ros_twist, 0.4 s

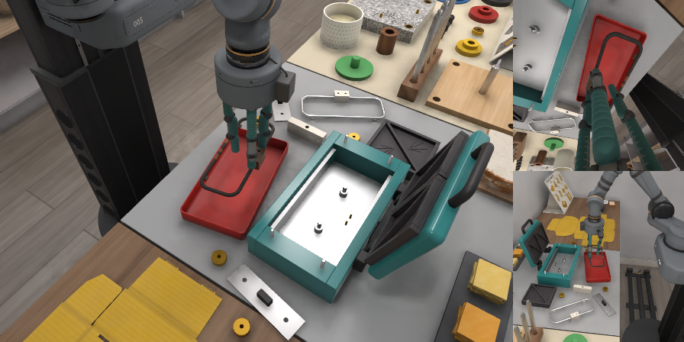R 467 -94 112, 1 0 -100, -33 -94 0, 42. Base. Camera 748 -508 647, -35 54 -77, 84 55 1

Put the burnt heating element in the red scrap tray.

twist: {linear: {x: -0.008, y: 0.000, z: -0.162}, angular: {x: 0.00, y: -0.01, z: 0.00}}
gripper: {position: 0.033}
cmd_vel: {linear: {x: 0.000, y: 0.000}, angular: {z: 0.000}}
